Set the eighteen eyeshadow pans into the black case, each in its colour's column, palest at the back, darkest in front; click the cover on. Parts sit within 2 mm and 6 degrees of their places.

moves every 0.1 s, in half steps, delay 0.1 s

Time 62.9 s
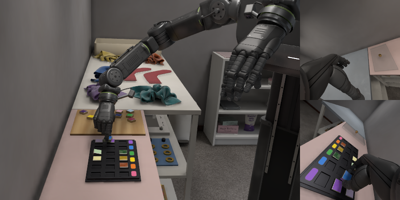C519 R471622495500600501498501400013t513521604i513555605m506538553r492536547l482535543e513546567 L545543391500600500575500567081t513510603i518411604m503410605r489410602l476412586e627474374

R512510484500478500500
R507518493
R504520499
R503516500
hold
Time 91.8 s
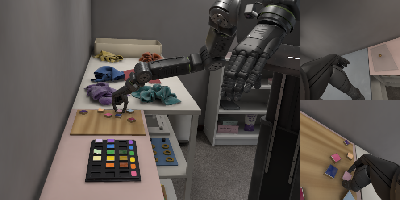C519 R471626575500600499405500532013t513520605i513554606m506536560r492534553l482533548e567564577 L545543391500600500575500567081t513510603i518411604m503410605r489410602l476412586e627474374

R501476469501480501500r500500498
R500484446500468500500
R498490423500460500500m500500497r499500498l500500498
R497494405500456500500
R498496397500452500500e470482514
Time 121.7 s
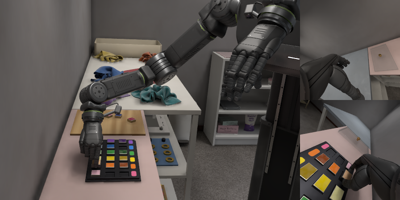C519 R466626461500600500511500401013t514522604i513556605m505538553r492536547l482535543e513570534 L545543391500600500575500567081t513510603i518411604m503410605r489410602l476412586e627474374

hold
hold
R503504503t500504499i500496499
R503508506t501500500i500499500
Rt500499500i500501500
R503500503t500499500i500502500
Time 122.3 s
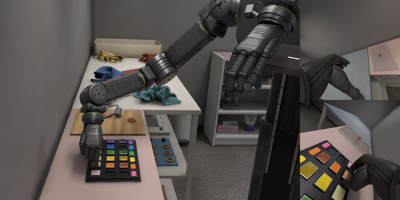C519 R466627461500600500511500401014t514521604i513557605m505538553r492536547l482535543e513570534 L545543391500600500575500567081t513510603i518411604m503410605r489410602l476412586e627474374

R501488501t499498500i500502500
R503476503500502500500t500497500i501503500
R502468509500510500500t499494500i500505500m500499503r500498502l500500502
R506466519500520500500i500505500m500498506r500498503l500499503
R508472533500530500500m500498506r500498506l501498505
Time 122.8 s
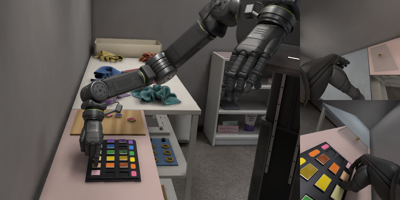C519 R466624462500600500508500400021t513517604i513562605m505537555r492535548l482535544e513570536 L545543390500600500575500567081t513510603i518411604m503410605r489410602l476412586e627474374

R513480545500538500500m500500505
R514488554500542500500m500500504l500500502
R517494560500546500500r500500502l500500501
R517496563500548500500l500500501
R515496564500548500500r500500502
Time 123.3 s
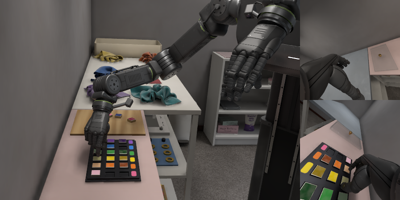C519 R468620472500600500480500402023t513514604i513564605m505536562r492534554l482533548e518569549 L545543391500600500575500567081t513510603i518411604m503410605r489410602l476412586e627474374

R518498565500548500500l500500501
R518498565500548500500l500500501
R518498565500548500500
R517498563500548500500
R515498564500546500500
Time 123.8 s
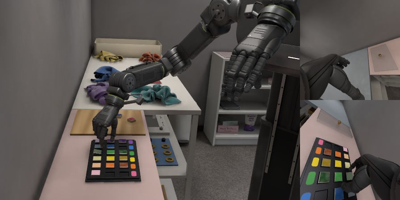C519 R471620485500600500448500415024t513514604i513564605m505536562r492534556l482533550e529568561 L545543391500600500575500567081t513510603i518411604m503410605r489410602l476412586e627474374

R515500564500548500500
R515500564500548500500
R518500565501548501500
R517500566503548500500
R517500566503548500500
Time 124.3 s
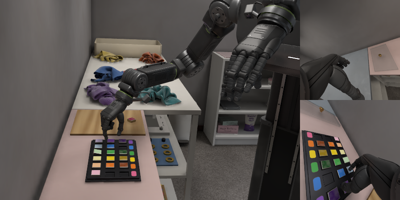C519 R474620500500600499420499440024t513514604i513564605m505536562r492534556l482533550e545571567 L545543391500600500575500567081t513510603i518411604m503410605r489410602l476412586e627474374

R517500566501548499500
R517500563500548500500
R517500563500548500500
R518500565501548501500
R518500565503548500500
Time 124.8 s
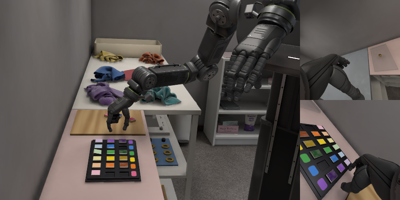C519 R477620512500600499405500467024t513514604i513564605m505536562r492534556l482533550e557573567 L545543391500600500575500567081t513510603i518411604m503410605r489410602l476412586e627474374

R518500565501550499500
R518500565501548499500
R518502565501548499500
R517502563503548500500
R517500563501548501500
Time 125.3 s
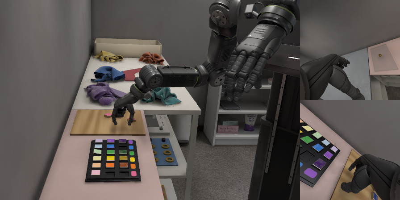C519 R480620527500600500400500505024t513514604i513564605m505536562r492534556l482533550e570577562 L545543391500600500575500567081t513510603i518411604m503410605r489410602l476412586e627474374

R517500563500548500500
R517502563500548500500
R517502563501548499500e519508483
R517502563501550499500e512502495
R517502563501548499500e507500499
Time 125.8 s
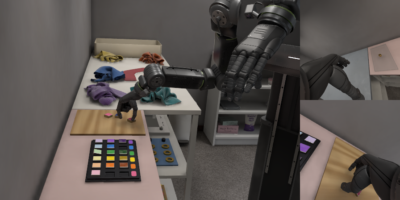C519 R483620540500600500408500539024t513514604i513564605m505536562r492534556l482533550e576579557 L545543391500600500575500567081t513510603i518411604m503410605r489410602l476412586e627474374

R517504563501548499500e504498502
R516504559500546500500e501496507
R514504554500544500500e499498501
R512508543500538500500e496506493
R508512533501532499500e496510484
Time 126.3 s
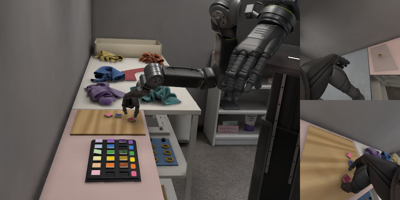C519 R486621552500600499425500566024t513514604i513564605m505536562r492534556l482533550e577579558 L545543391500600500575500567081t513510603i518411604m503410605r489410602l476412586e627474374

R505516520501522499500e495506491
R504516510e494500503
R503512503e495496507
hold
hold
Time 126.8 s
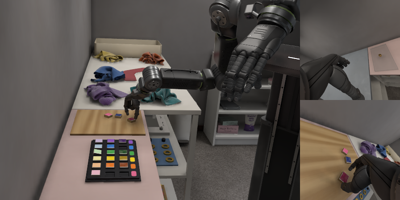C519 R486624554500600500432500573024t513514604i513564605m505536562r492534556l482533550e576579557 L545543391500600500575500567081t513510603i518411604m503410605r489410602l476412586e627474374

hold
hold
hold
R501500501
R500500500
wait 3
R501512501500498500500t500503500i500498500
R501524501t500505500i500495500
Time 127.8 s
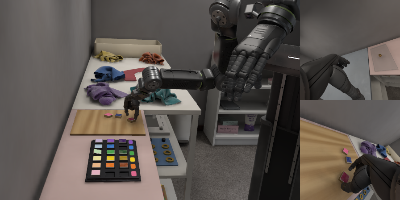C519 R486624554500600500432500573023t513515604i513564605m505536562r492534556l482533550e576579557 L545543391500600500575500567081t513510603i518411604m503410605r489410602l476412586e627474374

R504524502
R503514500500498500500t500504500i500496500
Rt500504500i500496500
R501500501t500504500i500496500
Rt500504500i500496500
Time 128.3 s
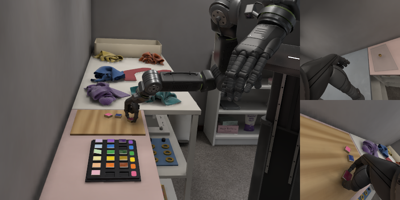C519 R486628554501600500431500572013t513521605i513558605m505536562r492534556l482533550e576579557 L545543391500600500575500567081t513510603i518411604m503410605r489410602l476412586e627474374

R501496501t500501500i500498500
R501484501t500506499i500494499m500500499r500500499l500500499
R501472499499498501500t500509498i501491498m500500497r500500497l501500498
R502470490499490501500
R502476479500480500500t501510497i501490497m500500497l501500498
R503484465500468500500m500500497r500500498l500500498
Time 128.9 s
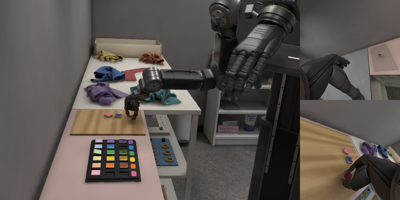C519 R486624553500600500429500570012t513522605i513556606m506536559r492534553l483533548e577578558 L545543391500600500575500567081t513510603i518411604m503410605r489410602l476412586e627474374

R502492452500460500500t501510498r500500498
R501494439500454500500m500500497r500500498l500500498e500482527
R500496432500452500500e493482528
R502498428499450501500m500500497r500500498l500501498e490484528
R502498425499450501500e486484526
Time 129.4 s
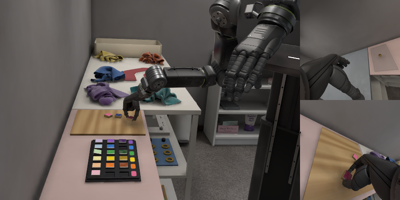C519 R486622542500600501411500546012t513522605i512556605m506536555r492534551l482533545e576575563 L545543391500600500575500567081t513510603i518411604m503410605r489410602l476412586e627474374

R503500427499448501500e482486525
R502498425500448500500m500501499r500501498l500501499e473486524
R502500425499448499500
R502498425499450499500
R501498426497450500500
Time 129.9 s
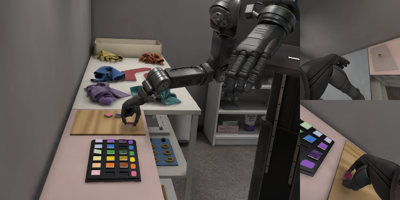C519 R486622528500600501401500515012t513522605i512556605m506537553r492534548l482535543e572573567 L545543391500600500575500567081t513510603i518411604m503410605r489410602l476412586e627474374

R501498426497448500500m500501500r499501499
R501498426497448500500
R501498426499448501500
R502500428500450500500
R503500427499450499500
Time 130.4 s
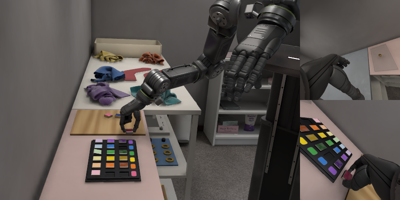C519 R486622511500600501403500475013t513522605i512556605m506538553r491535547l482535543e561570571 L545543391500600500575500567081t513510603i518411604m503410605r489410602l476412586e627474374

R502498425499448499500
R502498425497448500500
R501498426497448500500
R501498426497450500500
R501498426500450500500
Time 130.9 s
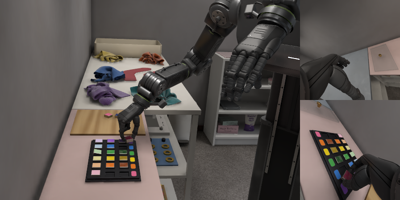C519 R487623496500600501419500442013t513522605i512556605m506538553r491535547l482535543e546568571 L545543391500600500575500567081t513510603i518411604m503410605r489410602l476412586e627474374

R501498426500450500500
R501496426500448500500
R499496428497448500500
R499496428497448500500
R501498426499450499500
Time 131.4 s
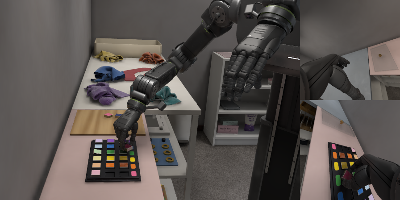C519 R487623480500600501445500417013t513522605i512556605m506538553r491535547l482535543e530565565 L545543391500600500575500567081t513510603i518411604m503410605r489410602l476412586e627474374

R499498425499450499500
R499496425500450500500
R499496425499448501500
R501496426497448500500t500510498r500501500
R501496429497450500500
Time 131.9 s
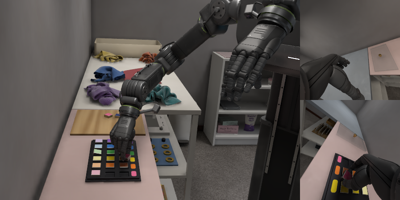C519 R487623465500600501478501402013t513522605i512556605m506538553r491535547l482535543e518566554 L545543391500600500575500567081t513510603i518411604m503410605r489410602l476412586e627474374

R502496436499454499500
R501496448500460500500
R500498462500466500500
R501508477499478501500
R502518490
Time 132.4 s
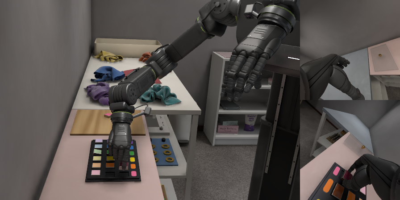C519 R487623454500600501508501400013t512522605i512556605m506538553r491536547l482535543e513567543 L545543390500600500575500567081t513510603i518411604m503410605r489410602l476412586e627474374

R503520497
R503516500
R503510500
R501504501500500500500
hold
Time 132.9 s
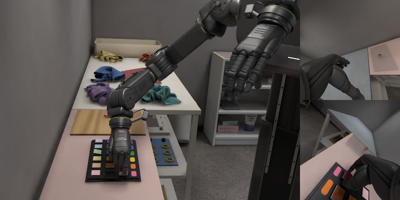C519 R487626453500600500511500401013t512522605i512556605m506538553r491536547l482535543e514568541 L545543391500600500575500567081t513510603i518411604m503410605r489410602l476412586e627474374

hold
hold
R504502502500496500500t500505499i501495499
R506504503500494500500t499500500i500499500
R506504503t500499500i500501500
R504500502t500498500i500502500
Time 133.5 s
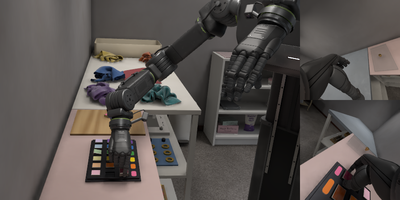C519 R487627453500600500513500401014t512521605i512557605m506538553r491536547l482535543e514568541 L545543391500600500575500567081t513510603i518411604m503410605r489410602l476412586e627474374

R501488501i500502500
R501476504500502500500t501497500i500503500
R498466513500510500500t501495500i500504500m500499503r500500501l500500501
R497466524500520500500m500498506r500498505l501498503
R492472542500532500500t500498500m500498506r500499504l500498504
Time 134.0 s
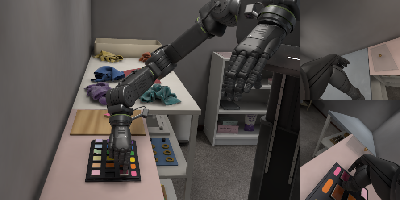C519 R487623455500600500509500400021t512516605i512562605m506537556r492535549l482534544e513566544 L545543390500600500575500567081t513510603i518411604m503410605r489410602l476412586e627474374

R489480559500540500500m500500505l500499502
R485488573500544500500m500501504r500500502l500500501
R485492581500548500500l500500501
R483496586500550500500r500500502
R482498587500550500500r500500502l500500501
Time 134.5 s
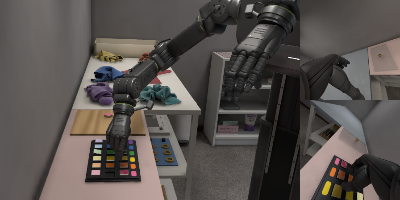C519 R484620469500600500477500403022t512516605i512562605m506537562r492534553l482533548e517561559 L545543391500600500575500566081t513510603i518411604m503410605r489410602l476412586e627474374

R482498587500550500500l501500501
R482498587500550500500l501500501
R482498587501550501500r500500501l500500501
R483500586501550501500l500500502
R482500587501550501500r500499501e558500540
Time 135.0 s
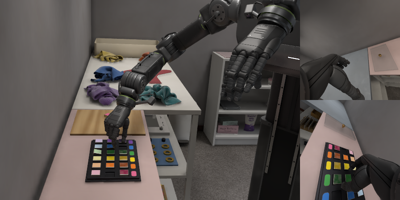C519 R480620485500600500447500415022t512516605i512562605m506537562r492534555l482533549e523556569 L545543391500600500575500567081t513510603i518411604m503410605r489410602l476412586e627474374

R483500588501550501500
R483500588501552501500
R483500588503552500500
R483500588503552500500
R482500590503550500500
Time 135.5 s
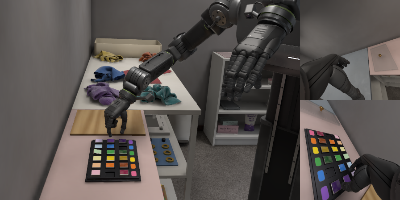C519 R475620505500600499418500442022t512516605i512562605m506537562r492534556l482533550e538557577 L545543391500600500575500567081t513510603i518411604m503410605r489410602l476412586e627474374

R482500590501550501500
R483500588501550501500
R483500588500552500500
R483502588501552499500
R482502587501552499500
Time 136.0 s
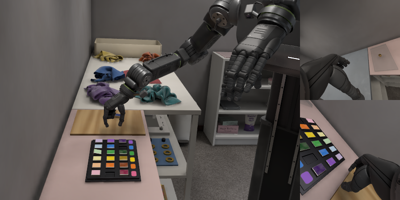C519 R471620523500600499403500475022t512516605i512562605m506537562r492533556l482533550e549560578 L545543391500600500575500567081t513510603i518411604m503410605r489410602l476412586e627474374

R483502588503552500500
R485500587503552500500
R485500587503552500500
R483502586500550500500
R483502586500550500500e509516486
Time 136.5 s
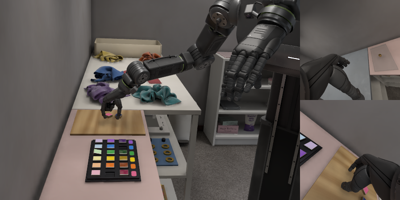C519 R466620541500600499401500511022t512516605i512562605m506537562r492533556l482533550e555565576 L545543391500600500575500567081t513510603i518411604m503410605r489410602l476412586e627474374

R483504586501550499500e503516486
R483504586501552499500e496516484
R485504581501550499500
R487506574503546500500
R490510558503540500500
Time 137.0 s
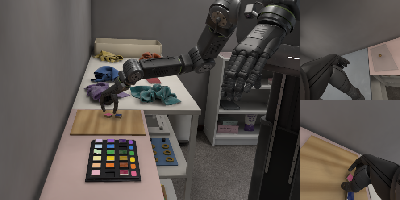C519 R462620558500600500410500545022t512516605i512562605m506537562r492533556l482533550e555567573 L545543391500600500575500567081t513510603i518411604m503410605r489410602l476412586e627474374

R492514542500534500500
R497518524500524500500
R499518511
R503512503
R503506500
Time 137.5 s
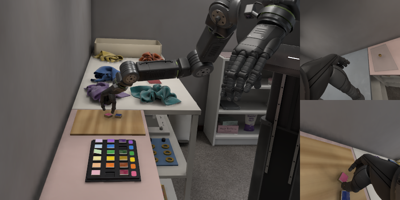C519 R461624564500600500419500558022t512516605i512562605m506537562r492533556l482533550e553570570 L545543391500600500575500567081t513510603i518411604m503410605r489410602l476412586e627474374

hold
hold
hold
R503512500t500507500i500495500
R503524500
R503522500t500506500i500494500
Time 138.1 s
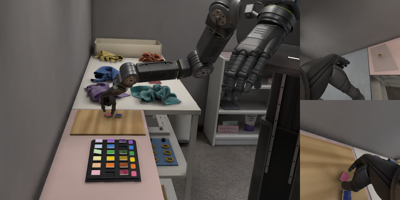C519 R461625564500600500419500558017t512519605i512560605m506537562r492533556l482533550e553571570 L545543391500600500575500567081t513510603i518411604m503410605r489410602l476412586e627474374

Rt500506500i500494500
Rt500501500i500498500
Rt501506498i501494498r500500499l500500499
R501500499t501510497i502490497m500500497r500500497l501500498
R501498499
R501484499l501500498
R503472497500498500500t501510498m500500497r500500498l500500498
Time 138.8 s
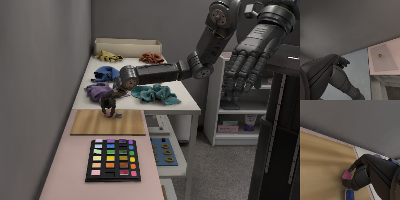C519 R461627564500600500419500558012t513522605i513557605m506537560r492533553l482533549e553571568 L545543391500600500575500567081t513510603i518411604m503410605r489410602l476412586e627474374

R503470489500490500500r500500498
R505476476500480500500m500500497r500500498l500500498
R508484458500468500500e505482520
R511490441500460500500m500500498r500500498l501501498e505482520
R512494427500454500500e501482518
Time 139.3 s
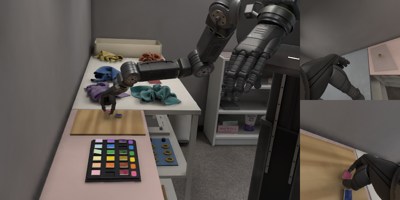C519 R462623559500600500412500548012t513523605i513557605m506537556r492533551l482533546e554569572 L545543391500600500575500567081t513510603i518411604m503410605r489410602l476412586e627474374

R512496418500452500500m500500498r500501498l500500498e498484515
R514496414500450500500
R514496411497450500500
R514498411497450500500
R515500413497450500500m500501499r500501499l500501499
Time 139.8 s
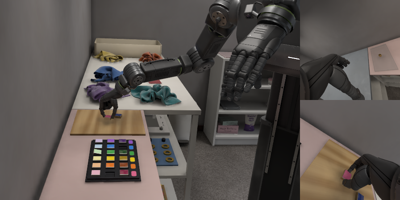C519 R464622542500600501401500516012t513523605i513557605m506537554r492534548l482533544e553566574 L545543391500600500575500567081t513510603i518411604m503410605r489410602l476412586e627474374

R514498414500450500500
R514498411500450500500
R514498411499450501500
R514498411497450500500r499501499l500501500
R513498413497448500500
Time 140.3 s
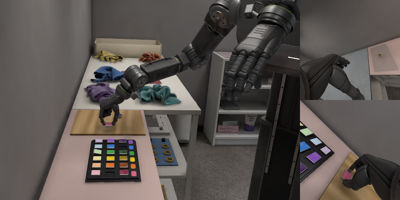C519 R467622524500600501402500480012t513523605i513557605m506538553r492535547l482534543e547563575 L545543391500600500575500567081t513510603i518411604m503410605r489410602l476412586e627474374

R513496413499448499500
R513498413499450499500
R513498413499450499500e434478490
R513498413499450501500e433478485
R513498413499450501500e433480480
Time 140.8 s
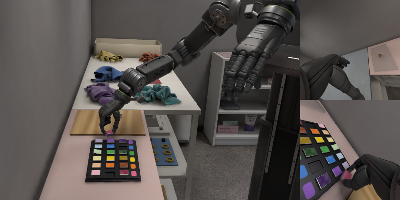C519 R469622506500600501415501447012t513523605i513557605m506538553r491536547l482535543e535559574 L545543391500600500575500567081t513510603i518411604m503410605r489410602l476412586e627474374

R513496413499450501500e435486473
R513496413499450499500e438490467
R513496413499448499500e442496460
R513496413499448499500e445502455
R513496413497450500500
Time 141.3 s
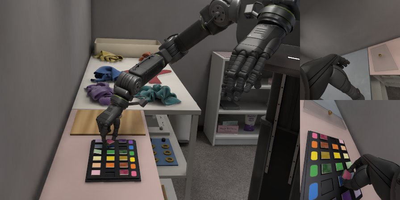C519 R472622488500600501439501420012t513523605i513557605m506538553r491536547l481535543e522558566 L545543391500600500575500567081t513510603i518411604m503410605r489410602l476412586e627474374

R513496413499450501500
R513496413499450501500
R513496410497448500500
R513496410499450499500
R513496413499450499500
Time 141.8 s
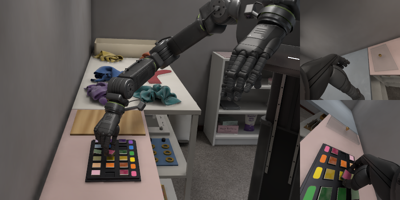C519 R475623470500600500472500404012t513523605i513557605m506538553r491536547l481535543e514562554 L545543391500600500575500567081t513510603i518411604m503410605r489410602l476412586e627474374

R512498418500452500500
R511498425499454501500
R510498440499460501500
R508498455499466501500
R507508475500478500500
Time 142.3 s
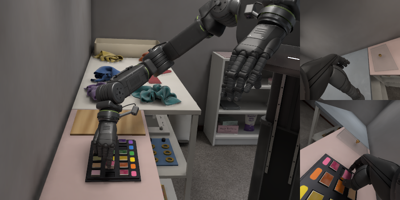C519 R476623454500600500504500400012t513523605i513557605m506538553r491536547l481535543e509565539 L545543391500600500575500567081t513510603i518411604m503410605r489410602l476412586e627474374

R503518489
R503520497
R503516500
hold
R503504500
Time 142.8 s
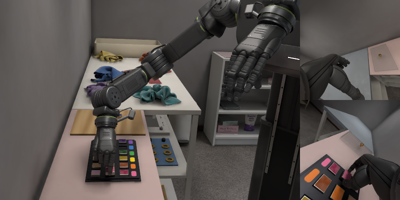C519 R477626452500600500511500401012t513523605i513557605m506538553r491536547l481535543e510566536 L545543391500600500575500567081t513510603i518411604m503410605r489410602l476412586e627474374

hold
hold
hold
R499502501t501507498i500493498
R499506501t500502500i500498500
R499506501t500499500i500501500
